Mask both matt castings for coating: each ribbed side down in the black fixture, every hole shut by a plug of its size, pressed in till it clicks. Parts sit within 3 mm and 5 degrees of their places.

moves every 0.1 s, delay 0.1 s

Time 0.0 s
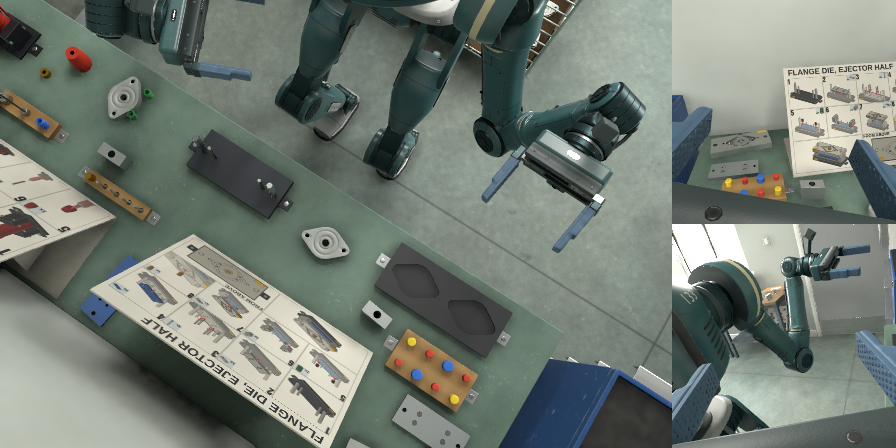C580 R471692353599507486486504401110e419744409 L563696284435506424428525564110e579762342

hold
B500501500
B500503500
B500507500
B500510500
B500513500
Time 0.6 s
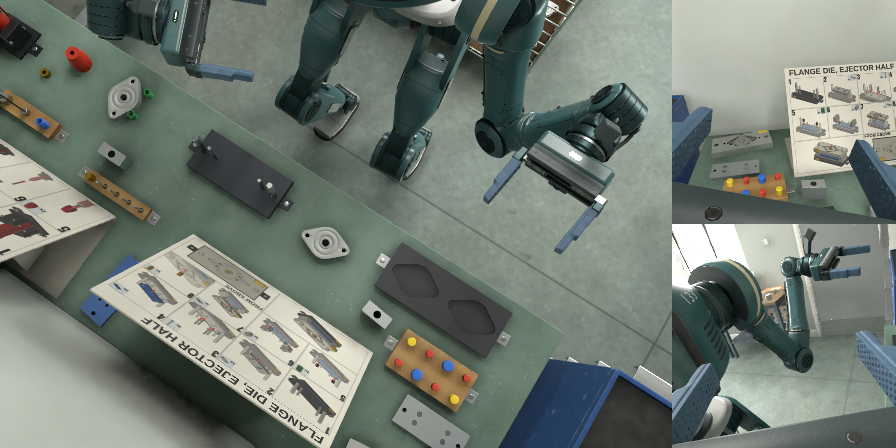C580 R472692352599507486486504401110e420744408 L564695283435506424428525564110e581762342

B500516500
B500520500
B500523500
B500525500
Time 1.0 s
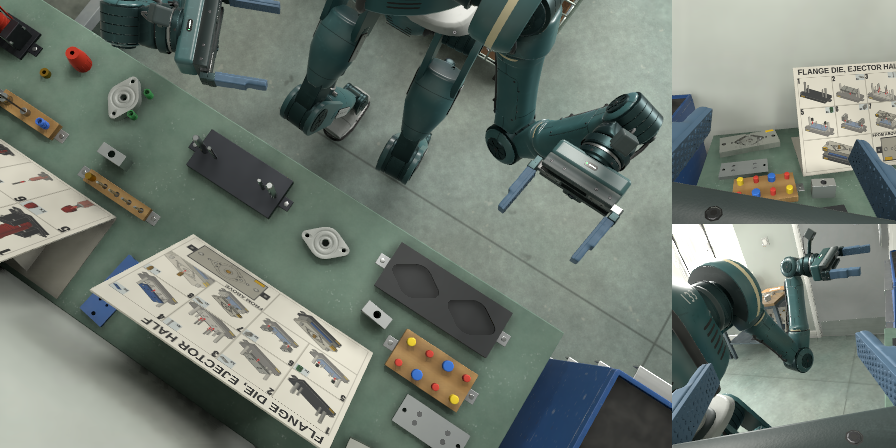C580 R478692348599507486486504401110e425744405 L570696279435506424428525564110e586762338

B500527500
B500530500
B500532501
B500533501
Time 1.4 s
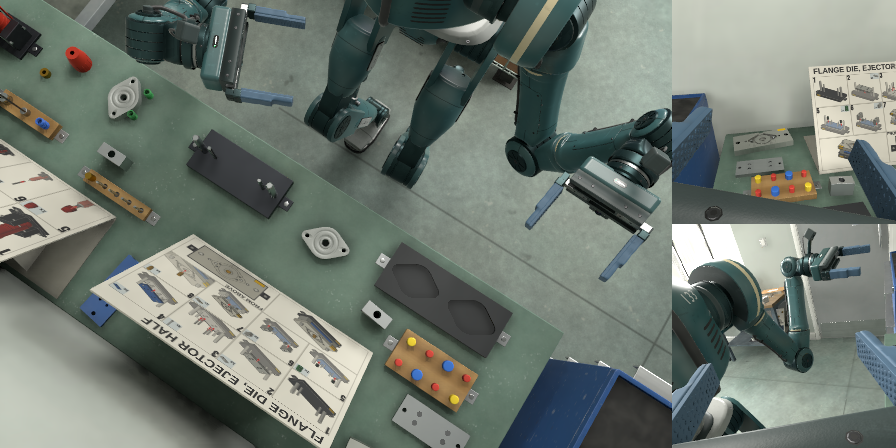C580 R487692342599507486486504401110e435744398 L580696273435506424428525564110e596762331

B499535500
B499537500
B500538500
B500538500
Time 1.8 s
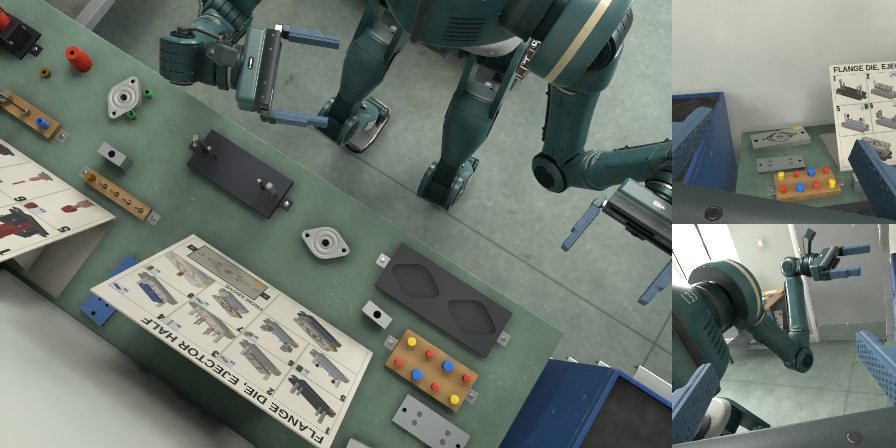C580 R500692334599507487486504401110e448744390 L593696265435506424428525564110e609762323

B500539500
B500539500
B500539500
B500539500
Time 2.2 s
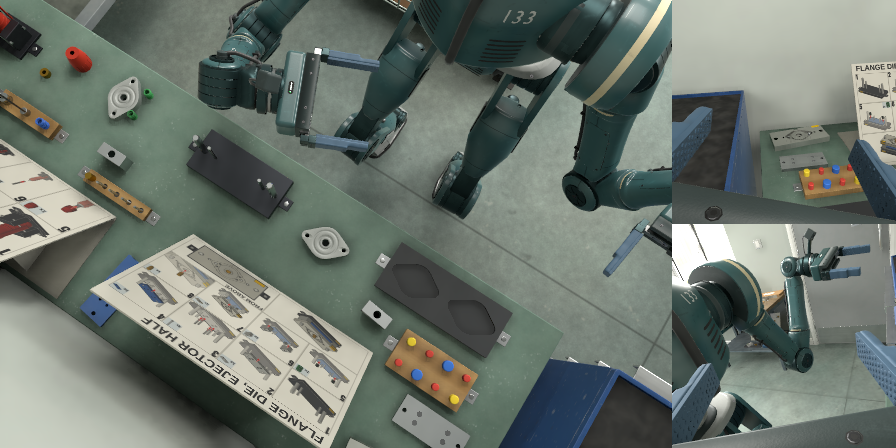C580 R515692324599507487486504401110e462744381 L607696255435506424428525564110e624762314

B500538500
B500537501
B500536501
B500535500
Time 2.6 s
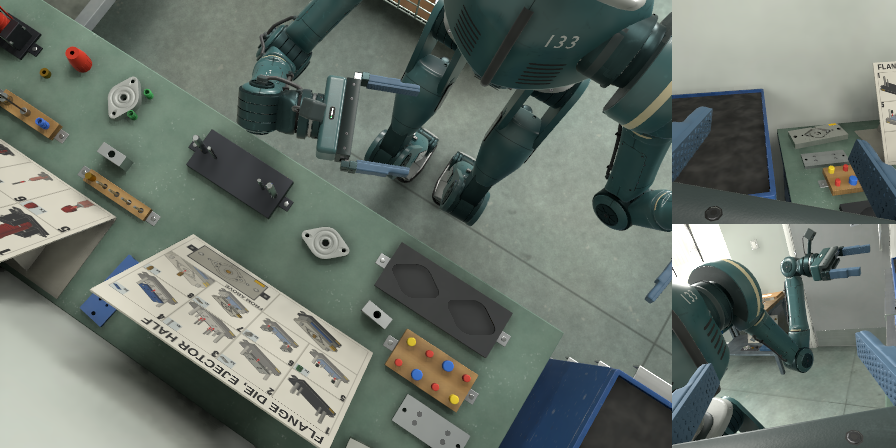C580 R529692315599507487486504401110e476744371 L622696246435506424428525564110e637762305

B500532500
B500531500
B499528500
B499526500
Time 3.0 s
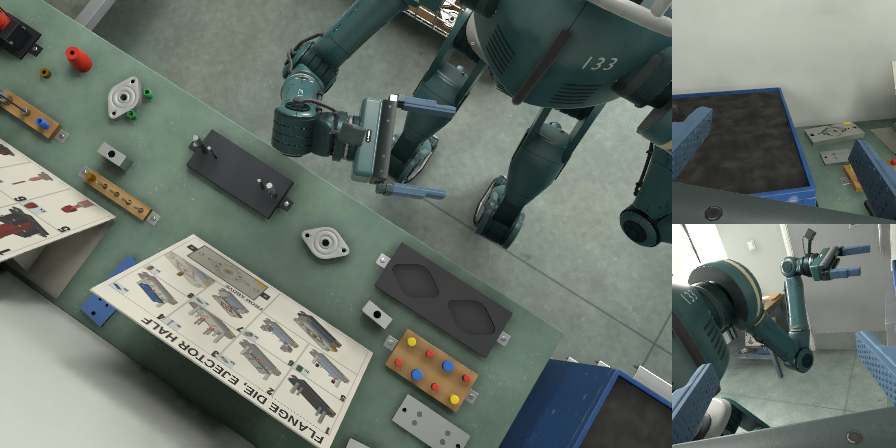C580 R541692307599507487486504401110e489744363 L634696238435506424428525564110e650762297

B500523500
B500521500
B500517500
B500514500
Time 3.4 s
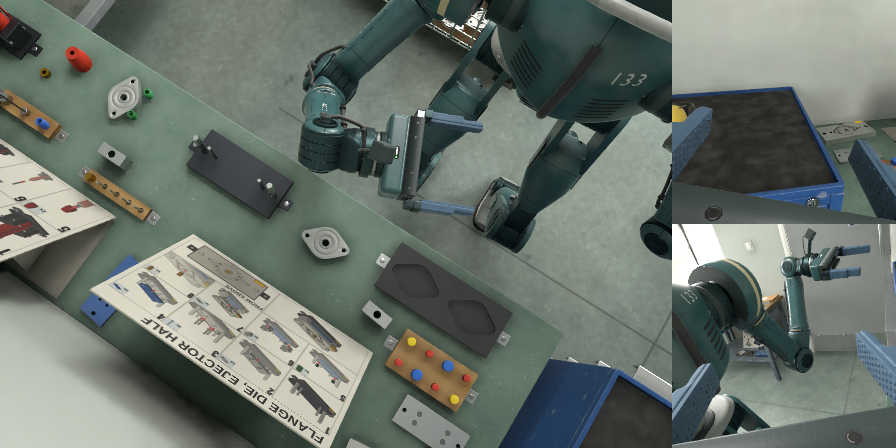C580 R550692301599507487486504401110e497744358 L643696233435506424428525564110e658762292

B500511500
B500508500
B500505500
hold
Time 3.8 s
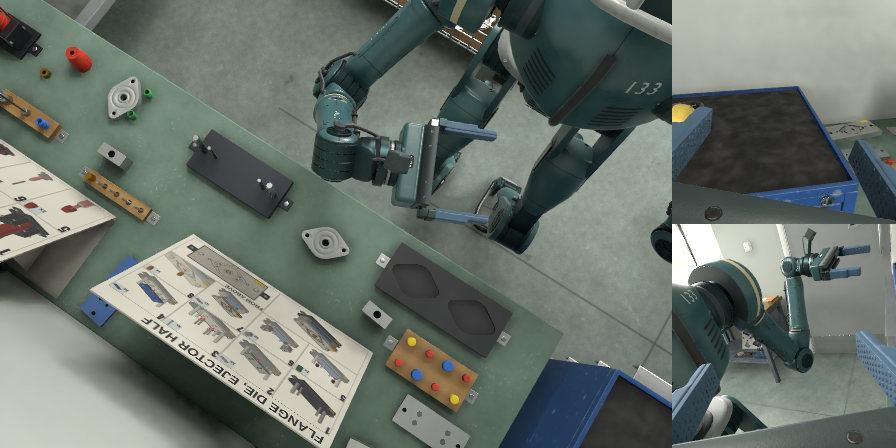C580 R554692299599507487486504401110e502744355 L647696230435506424428525564110e663762289

hold
R494502502500504501500
R486505503500509502500
R477508505501515503500
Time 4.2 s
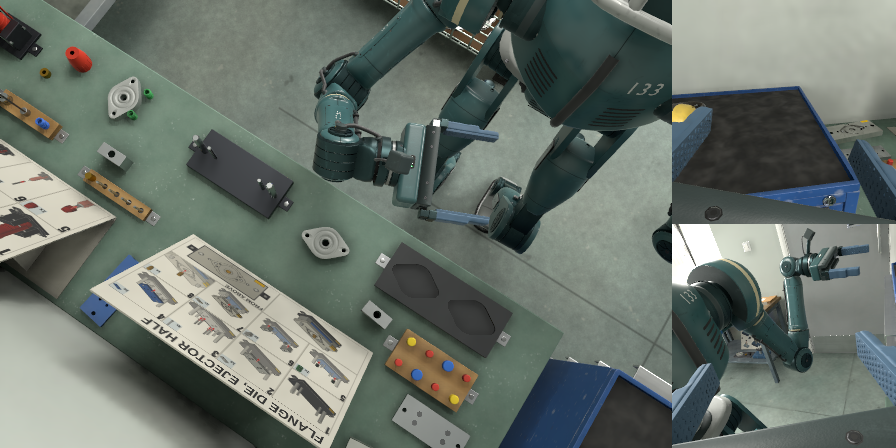C580 R553692299598508485484504401110e501744356 L647696230435506424428525564110e663762289

R469511507501519504500
R463513509501522505500
R460514510502524505500
R459514510503525505500e499502549
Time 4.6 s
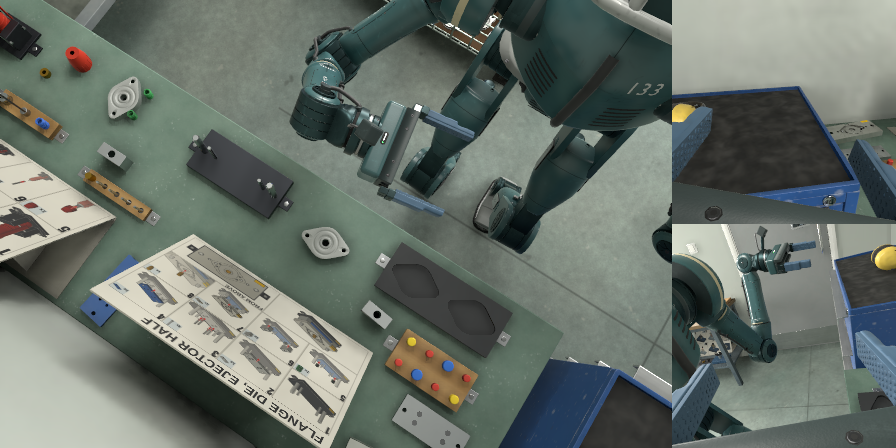C580 R541696302590514459458503409110e497745373 L647696230435506424428525564110e663762289

R459513509503525505500e504502545
R459513510503525504500e507501542
R458514511504525504500e509501540
R458514511505525503500
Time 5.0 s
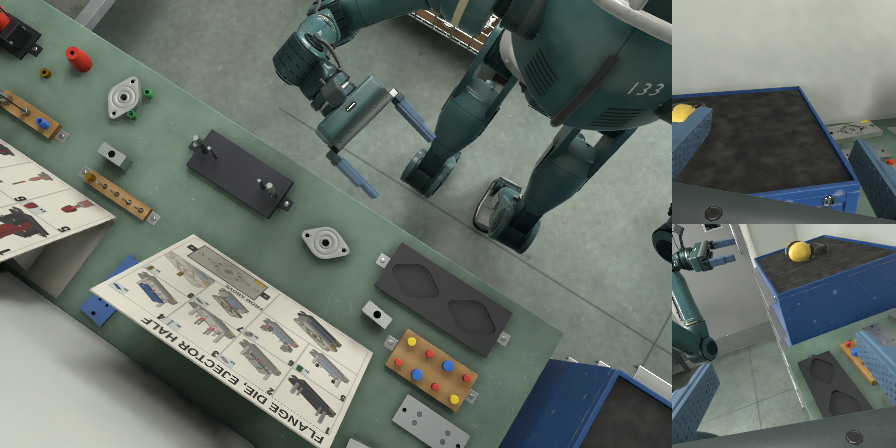C580 R523702306567522429427503432110e498746393 L647696230435506424428525564110e663762289

R458514511505524503500
R457514512505524503500
R456514513505525502500
R457514513505525501500
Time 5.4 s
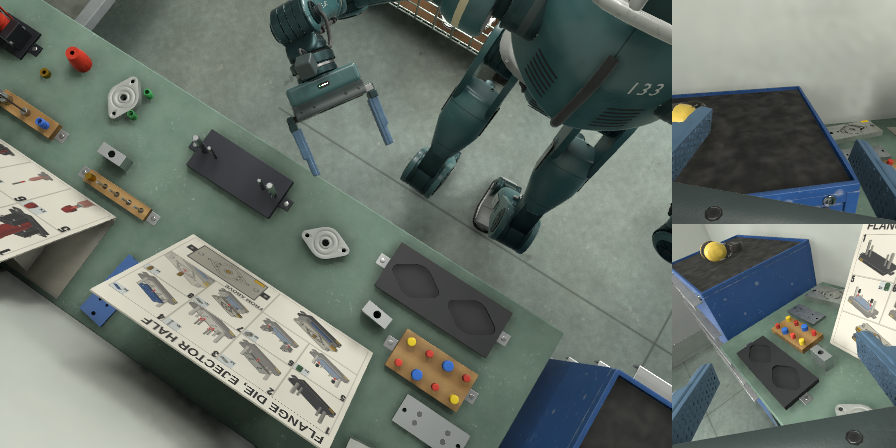C580 R504709311535531412407503464110e503746407 L647696230435506424428525564110e663762289

R456514514506525501500
R456514515506525501500
R456514516506525500500e509503508
R457514516505525499500
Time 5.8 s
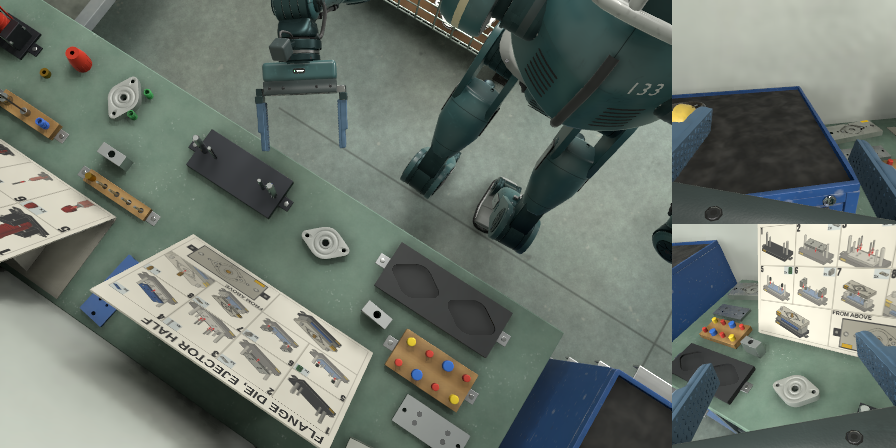C580 R484715318500539408400502501110e509747415 L647696230435506424428525564110e663762289

R456514516505525499500
R457515517506525499500
R458514517506525498500
R458514518505525497500
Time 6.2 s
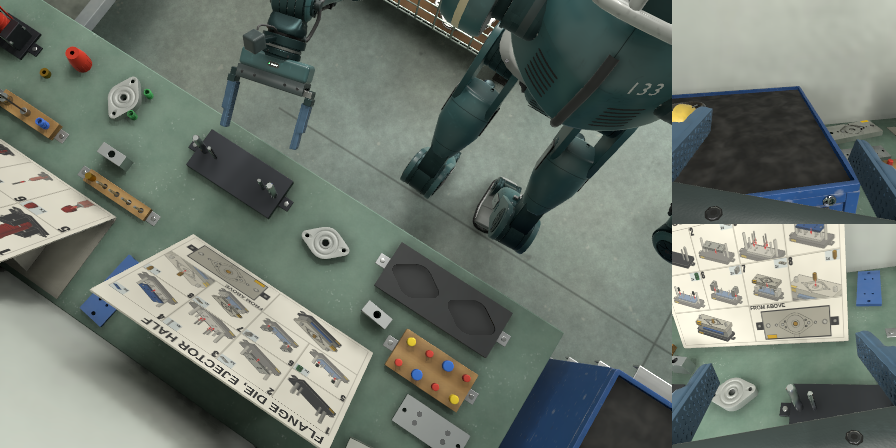C580 R468720324471545415406502533110e511747417 L647696230435506424428525564110e663762289

R458514518505525497500
R459514519505525497500
R459514519505525496500
R460514519504525496500
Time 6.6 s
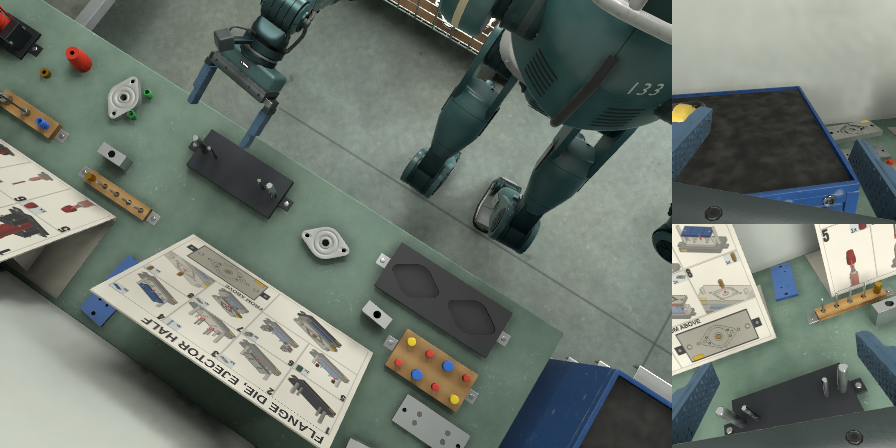C580 R449726332445553436425501566110e508746416 L647696230435506424428525564110e663762289

R461514520503525495500
R461514520503525495500
R461514520503525495500e481486490
R462514520502525494500e478477497
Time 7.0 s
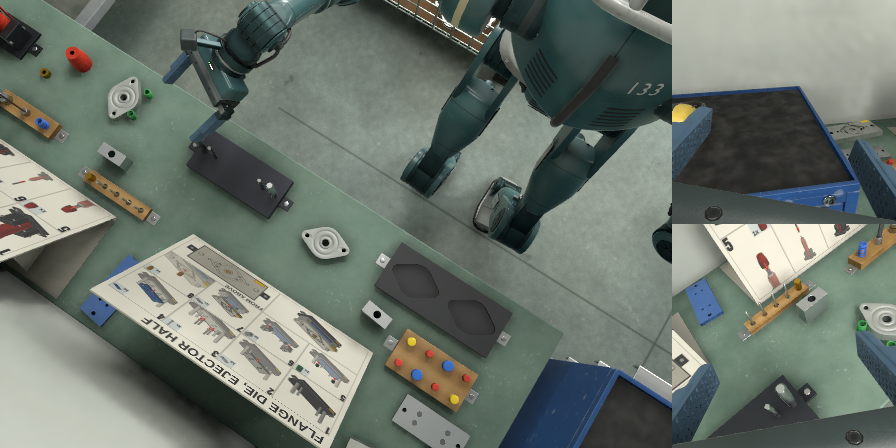C580 R430733342428561467459501591110e502743411 L647696230435506424428525564110e663762289

R462514520501525494500e475470498
R462514520501525494500e475468495
R463514520501525494500e477470489
R464515520500525494500e479473483
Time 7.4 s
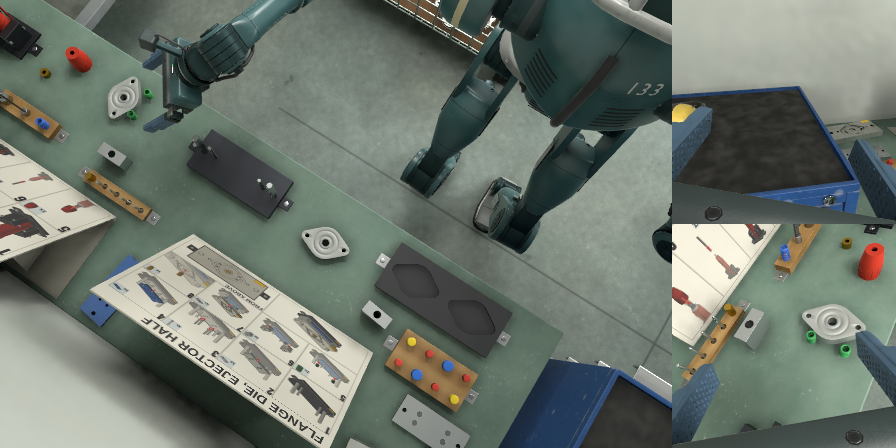C580 R415738349426567493491501600110e492731409 L647696230435506424428525564110e663763289

R465518520499525494500e482478478
R468525518498523495500e485485474
R472531515498520496500e489490473
R482531508499512497500e494494481
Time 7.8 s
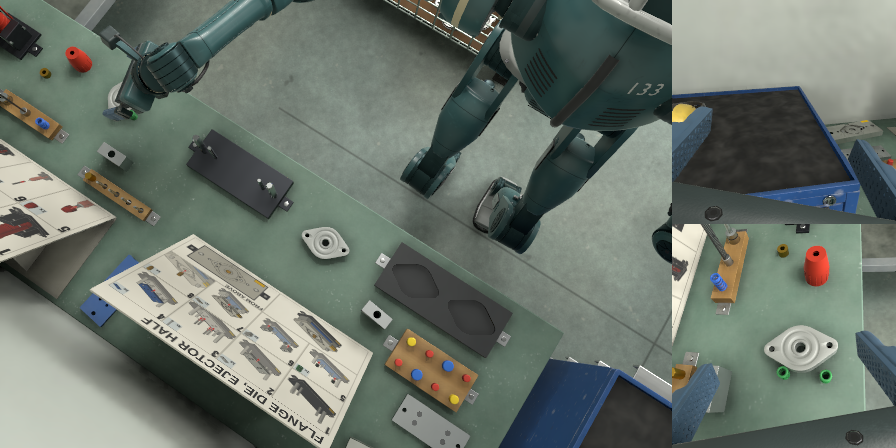C580 R398747359436573523533500594110e484722399 L647696230435506424428525564110e663763289

R493525502499505499500e498497492
R499515499e500500499
hold
hold
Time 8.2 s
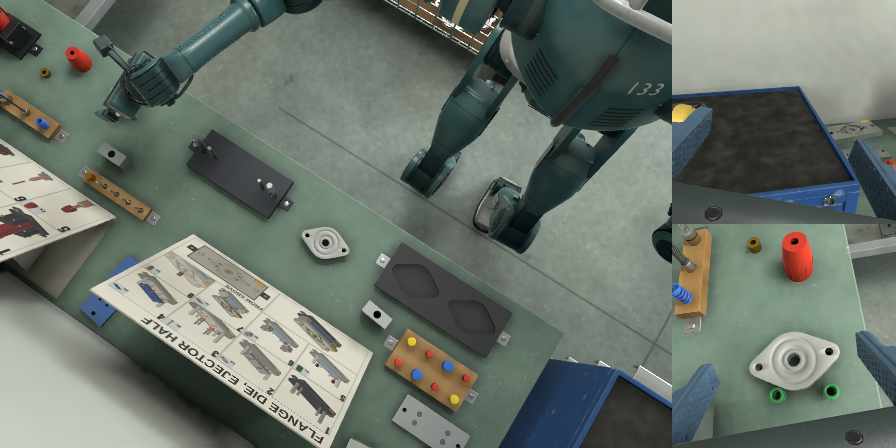C580 R393757362440575529544500590110e482720394 L647696230435506424428525564110e663762289

hold
R497509502500499499500e500498501
R493518505e499497500
R491522507500499500500e499498499
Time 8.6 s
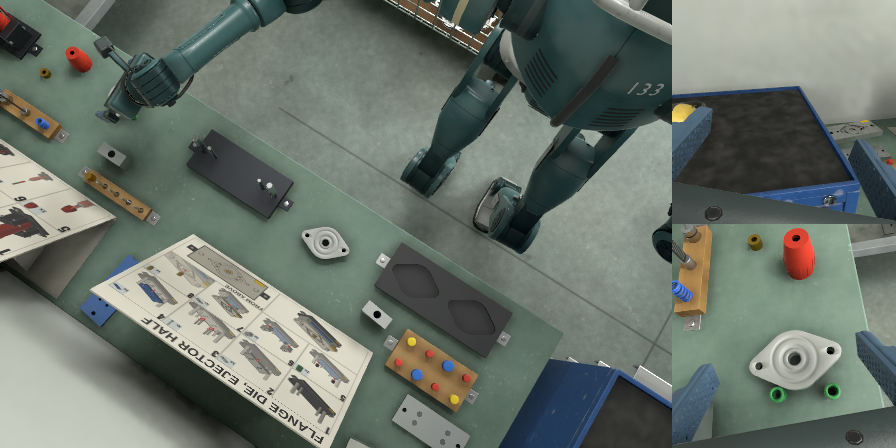C580 R393758361440575529544500590110e482720394 L647696230435506424428525564110e663762289

R492521506e500498499
R496520503e499498498
R499517501e499499498
R500512500
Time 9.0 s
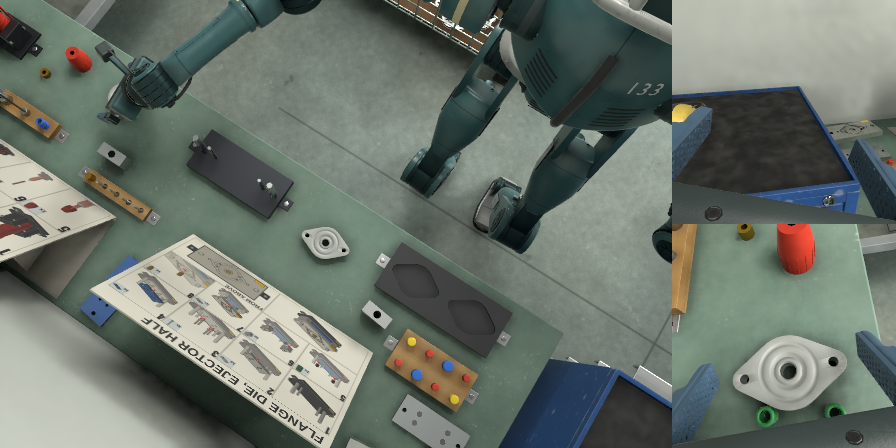C580 R389768364440575528543500590110e482719393 L647696230435506424428525564110e663762289

R500507500
R500504500
hold
hold
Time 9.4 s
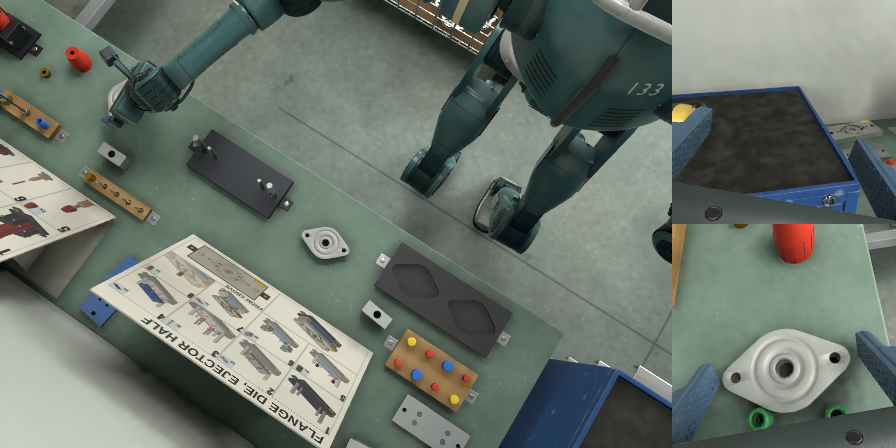C580 R389772364440575528543500590110e482720393 L647696230435506424428525564110e663762289

R500500500500500500460
R500500500500500500460
R500500500500500500460
R500500500500500500460
R500500500500500500490
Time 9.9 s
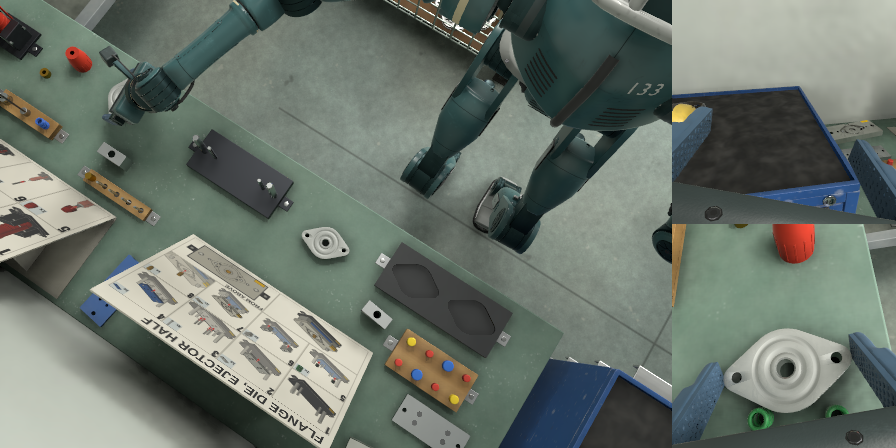C580 R389772364440575528543500590100e482720393 L647696230435506424428525564110e663762289

R500500500500500500490
R500500500500500500490
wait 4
R500490500
R501479500
R502463499
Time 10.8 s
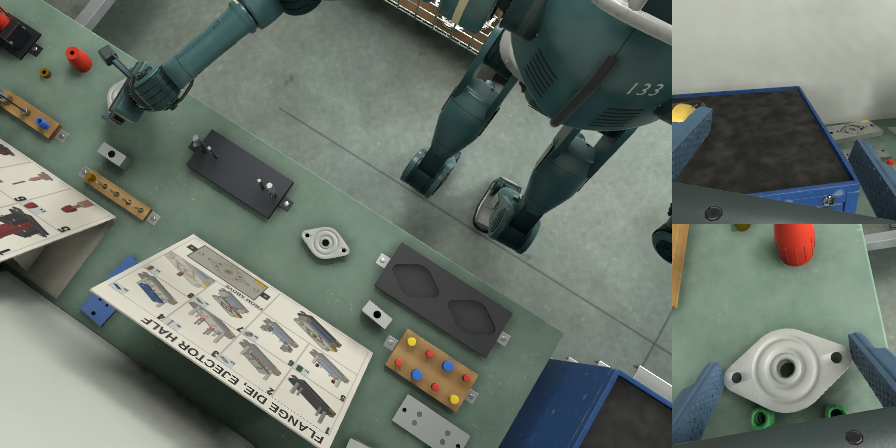C580 R389769364440575528543500591099e482719393 L647696230435506424428525564110e663762289

R505452497500498500500
R519454487500494500500
R534464477500490500500
R546480470500487500500
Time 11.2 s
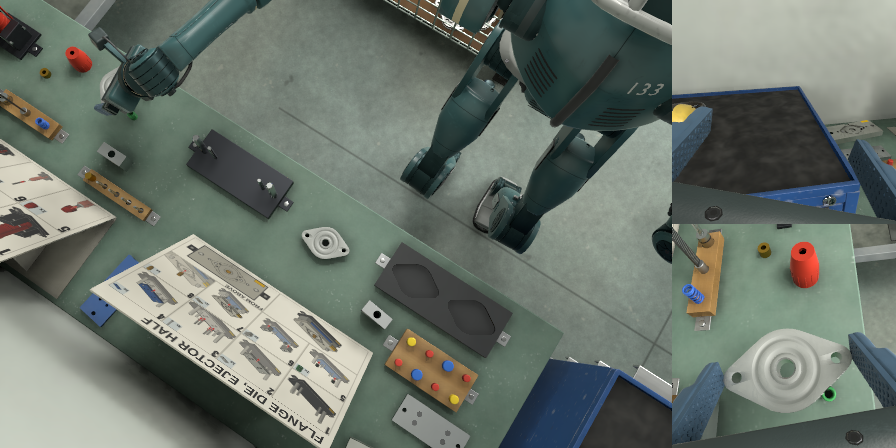C580 R393753362439575526539500592099e481713399 L647696230435506424428525564110e663762289

R551494466500486499500
R553501464500485499500
R553501464500485500500
R554501464500485500500
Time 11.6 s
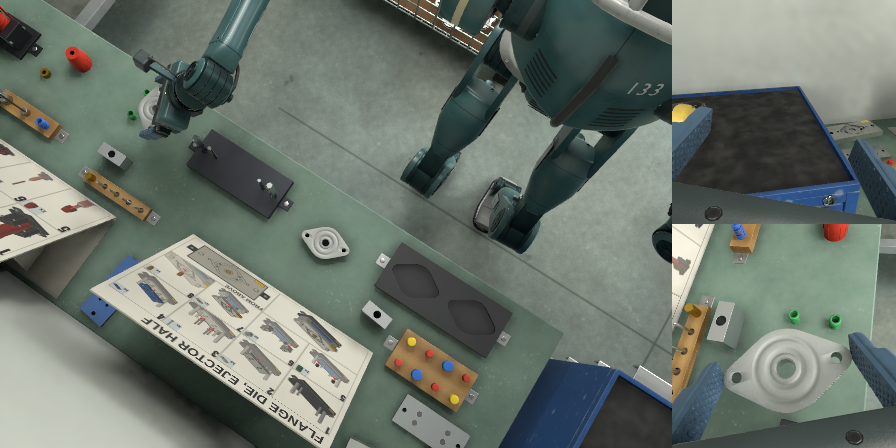C580 R417748346435575511516500599099e482708408 L647696230435506424428525564110e663762289

R554501464500485499500
R554501463500485499500
R555502463500484500500
R556501463500484500500
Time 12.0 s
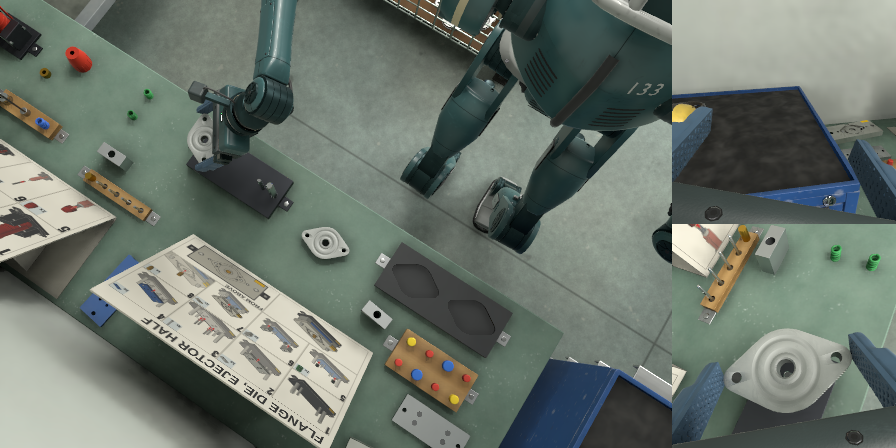C580 R440748330434575496493500600099e483710408 L647696230435506424428525564110e663762289

R555500464500485499500
R554500464500485499500
R554501464500485500500e500519470
R554500464500485500500
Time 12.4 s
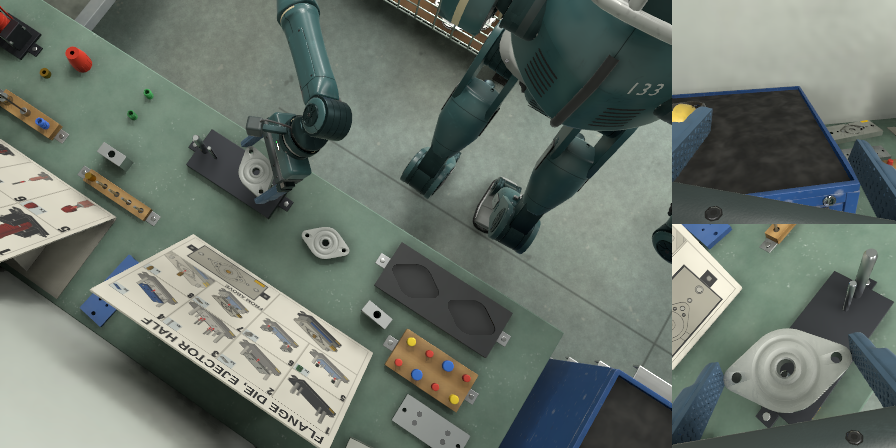C580 R464748315437575481471500596099e482718399 L647696230435506424428525564110e663762289

R555500464500484500500e501515463
R556500464499484500500e498502461
R555500464499485500500e496491458
R555499465500485500500e496484454
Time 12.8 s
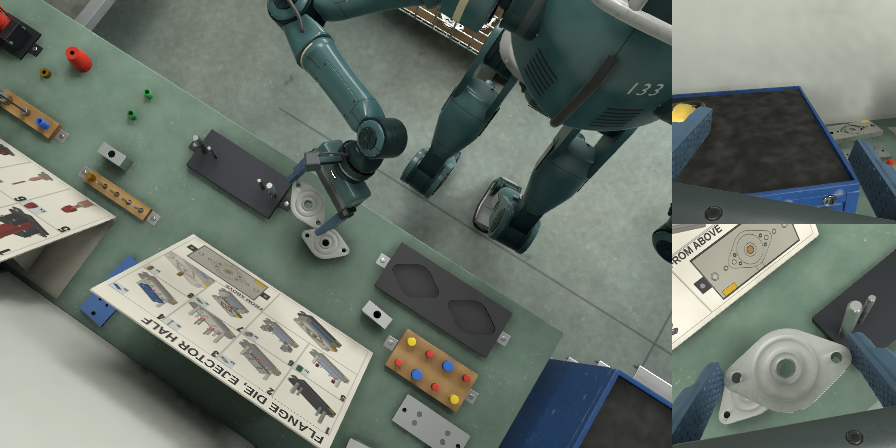C580 R488748299443575466449500586099e482723383 L647696230435506424428525564110e663762289

R555500465500485499500e499480451
R555500465500485499500e503478450
R556501466500484500500e510483449
R555505466500484500500e515487451
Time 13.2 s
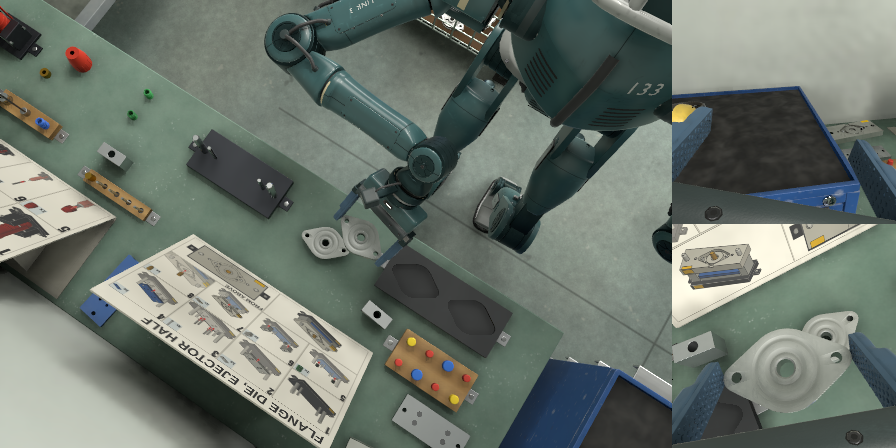C580 R512748284452575454431500573099e482715362 L647696230435506424428525564110e663762289

R553511467500485500500e519497456
R545521472500488499500e520508467
R534531479500491499500
R519531488500494500500
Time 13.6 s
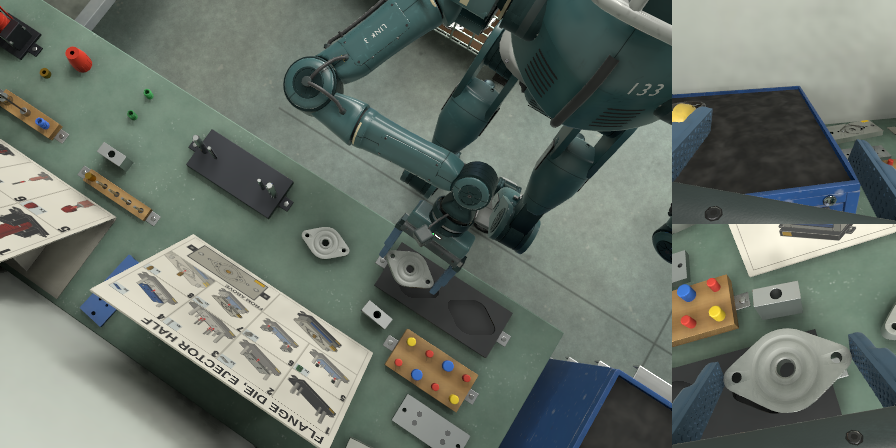C580 R534755271462575446418500558099e490714343 L647696230435506424428525564110e663762289

R507524496
R501514500
hold
hold
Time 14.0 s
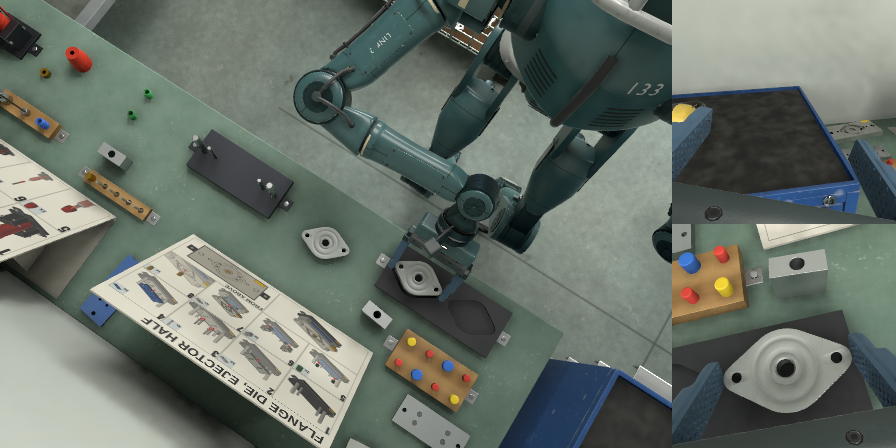C580 R537763269464575445416500554099e494719341 L647696230435506424428525564110e663762289

hold
R500503500501499502500
R499506499503499505500
R499508499503500505500
R499508499503500504500
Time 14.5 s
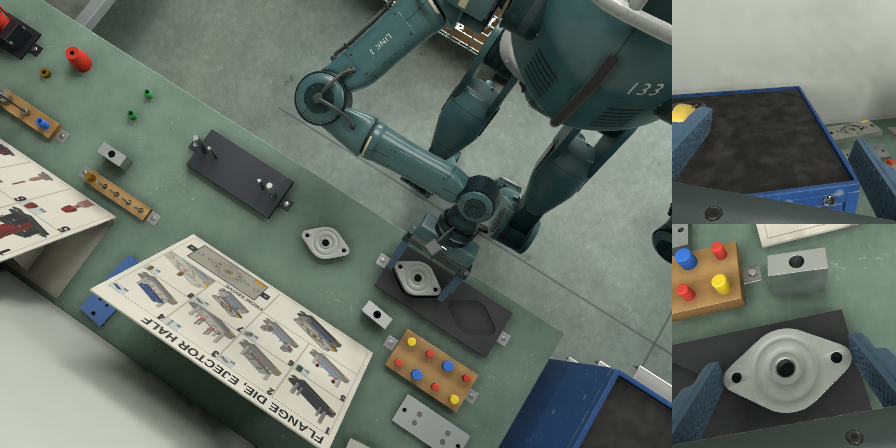C580 R537765269463575445416497554099e495720340 L647696230435506424428525564110e663762289

R500507500
R501504500
R503503499e501497497
R503501498e501493494
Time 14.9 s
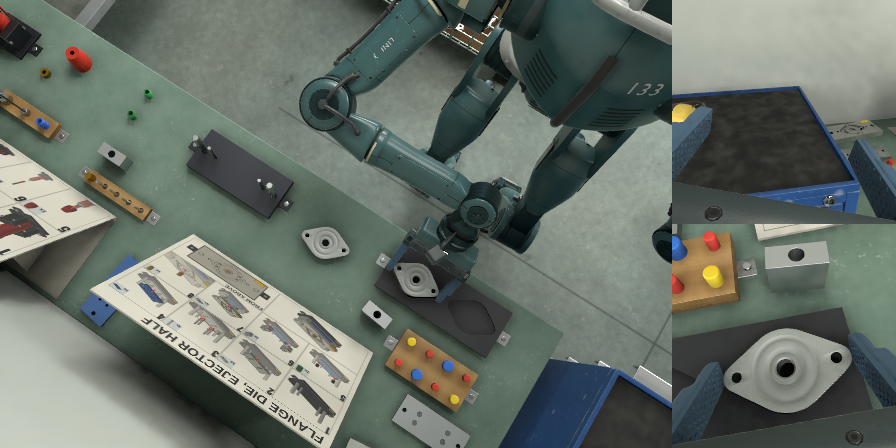C580 R537768269459575448416491553099e496721338 L647696230435506424428525564110e663762289

R502501498499500499500e500493496
R501502500498500498500e498495500
R501502500497500496500e495498505
R500503500497500495500
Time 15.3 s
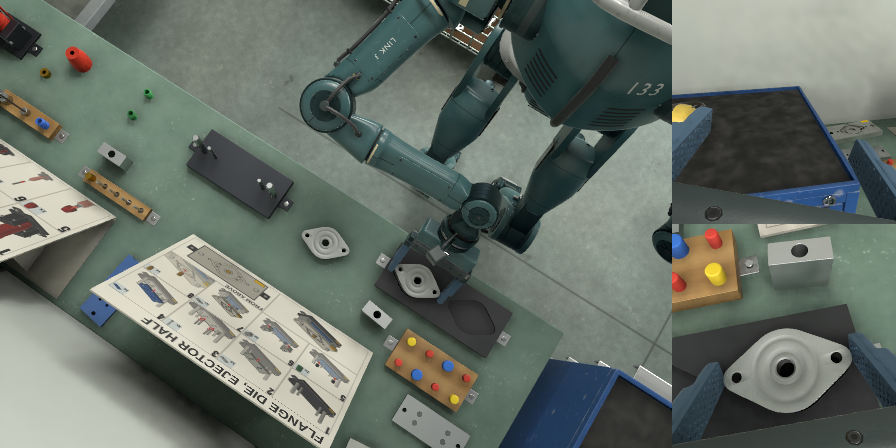C580 R537769268460575447416493554099e496718337 L647695230435506424428525564110e663762289

R499503501498499496500
R499503501499499498500
R499502501500500499500
hold
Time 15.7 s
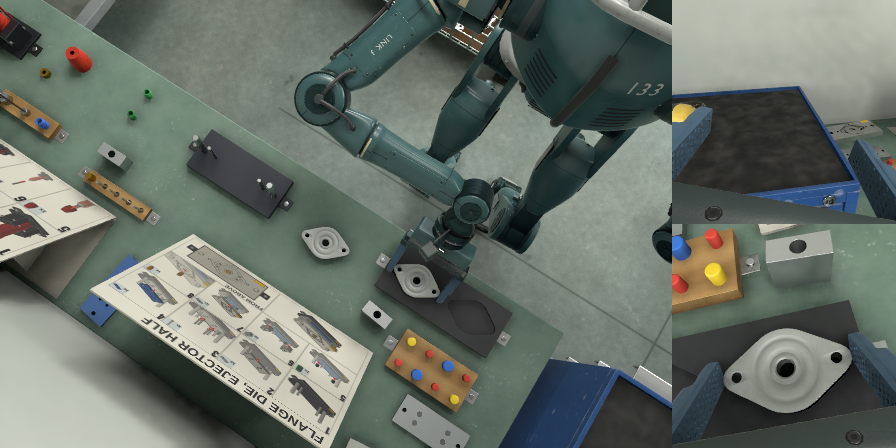C580 R537770268465575444415500553099e494718340 L647696230435506424428525564110e663762289

hold
R500501501501500501514
R500499501
hold
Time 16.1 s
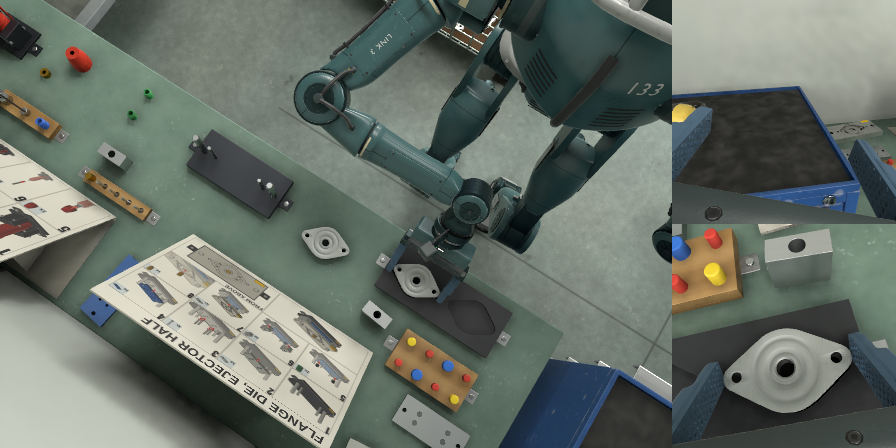C580 R537770269465575444415501553099e494719340 L647696230435506424428525564110e663762289

R500497499
R500490500
R499479501
R490468505500499500500
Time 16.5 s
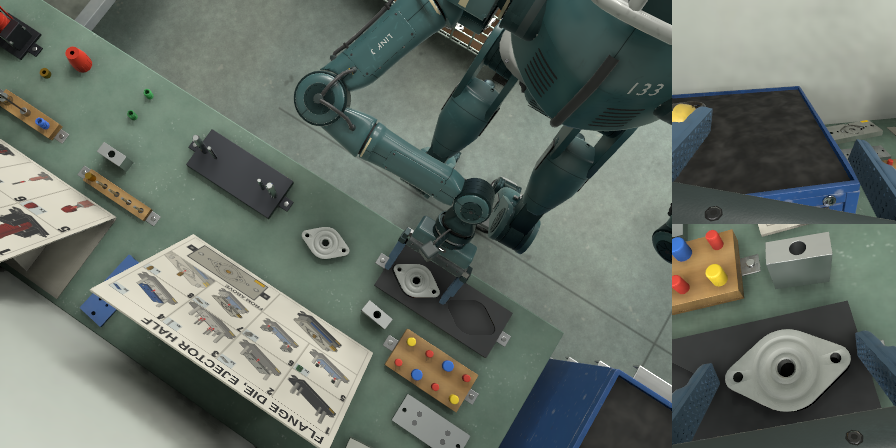C580 R537768269465575444415500553110e494718340 L647696230435506424428525564110e663762289

R478465511500497499500
R462476519501496499500
R450491526501494499500e469480560
R445499529501493499500
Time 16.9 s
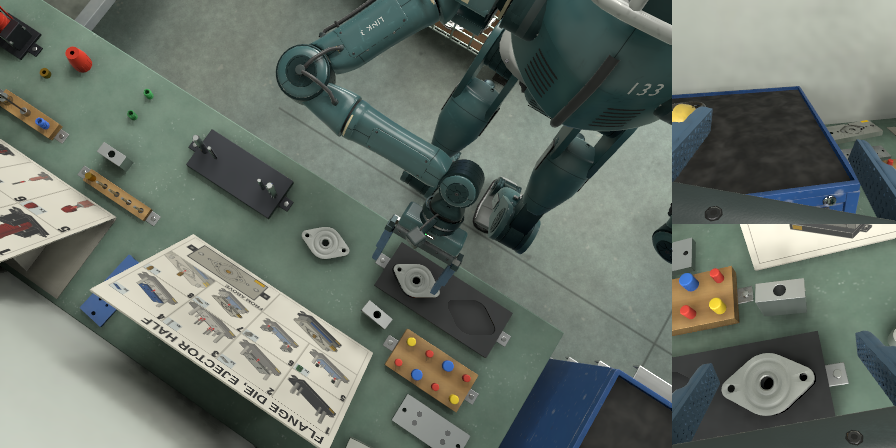C580 R528755273467576444414500550110e486710349 L647696230435506424428525564110e663762289

R446502529502493499500
R448507526502494499500
R452511524501495500500
R467515517500496500500
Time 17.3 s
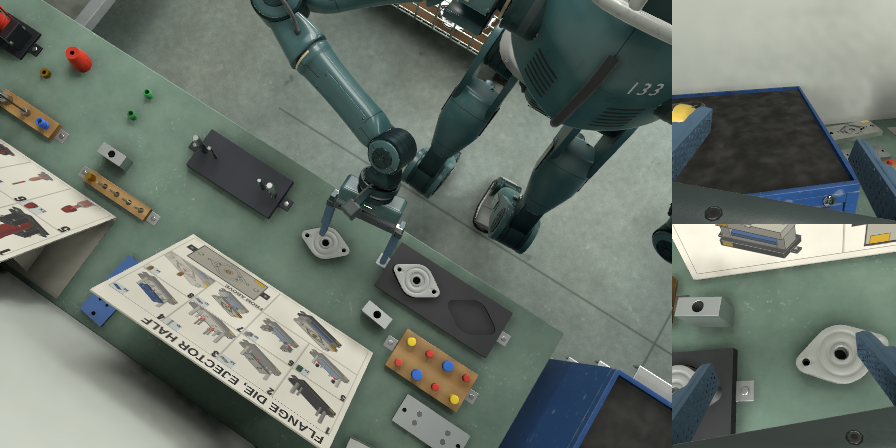C580 R505756285474578442409500541110e477704379 L647696230435506424428525564110e663762289

R484516509
R494511503
hold
hold
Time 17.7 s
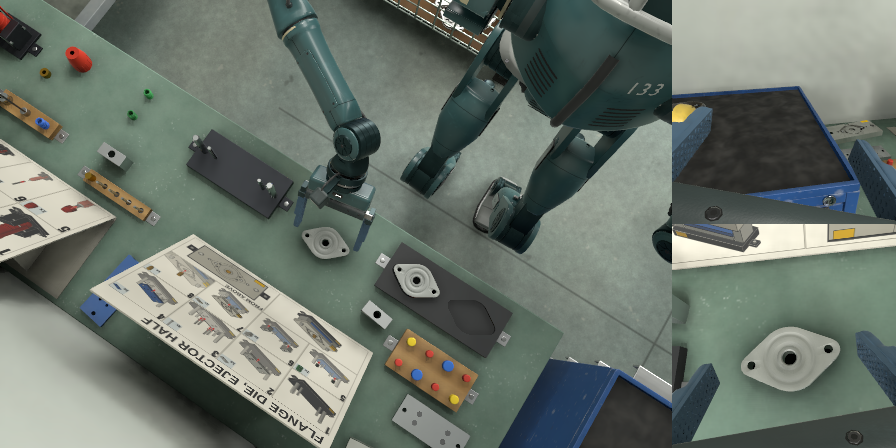C580 R495762290477578442407501538110e477704389 L647696230435506424428525564110e663762289

hold
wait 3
R500500499
hold
hold
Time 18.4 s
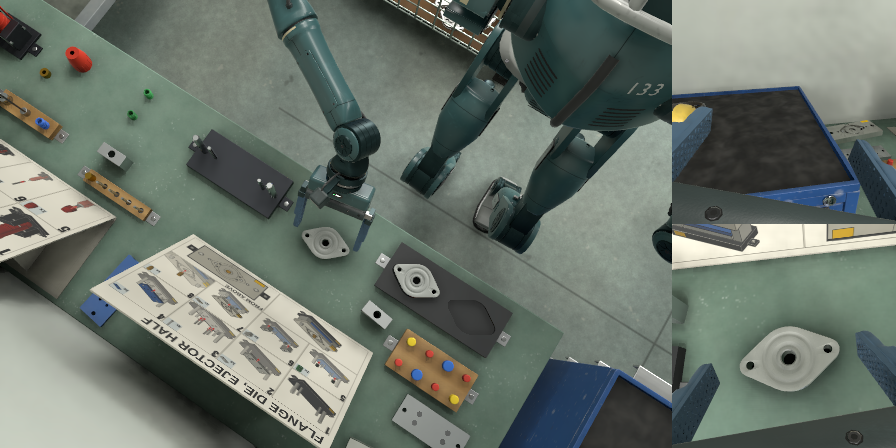C580 R495762290477578442407500538110e477704389 L647696230435506424428525564110e663762289

hold
R499505497e499497495
R498512493501499500500e499501492
R497515492e500506492
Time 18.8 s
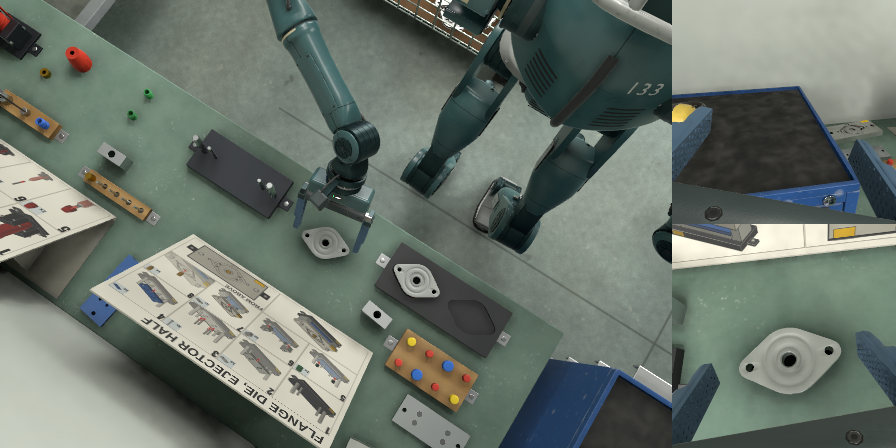C580 R495764289477578442407500538110e477703388 L647696230435506424428525564110e663763289

R497516494e501507492
R498514496
R499512499
R500509500
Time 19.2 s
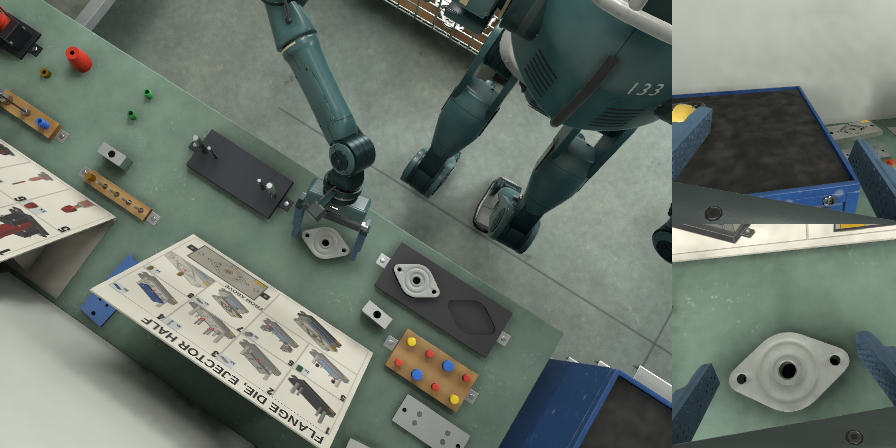C580 R494770287477578442407500537110e477706385 L647696230435506424428525564110e663762289

R500506500
hold
hold
hold
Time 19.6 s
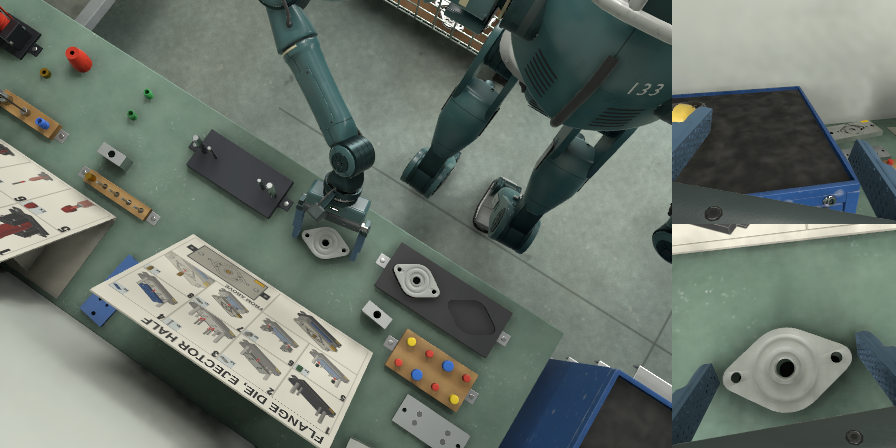C580 R494772287477578442407500537110e477707385 L647696230435506424428525564110e663762289

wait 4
R500500501500500500460
R500500501500500500460
R500501500500500500460
R500501500500500500460
R500501500500500500490
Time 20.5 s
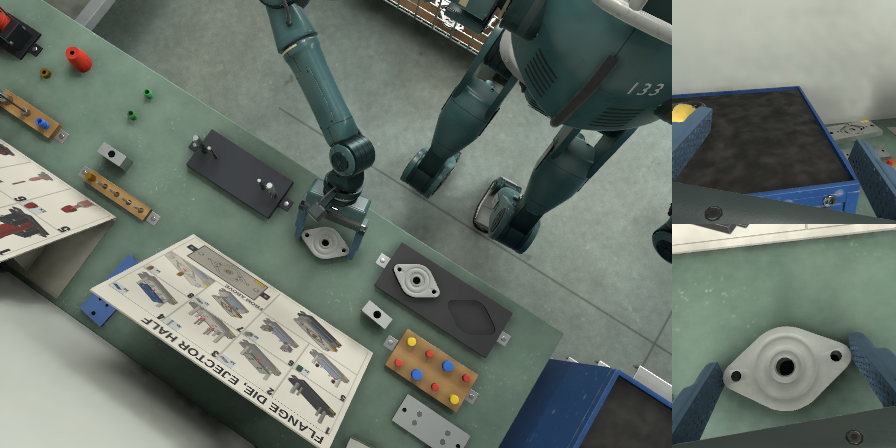C580 R494772287477578442407500537100e477707385 L647696230435506424428525564110e663762289

R500501500500500500490
R500501500500500500490
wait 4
R500491500
R501479499
R504463497
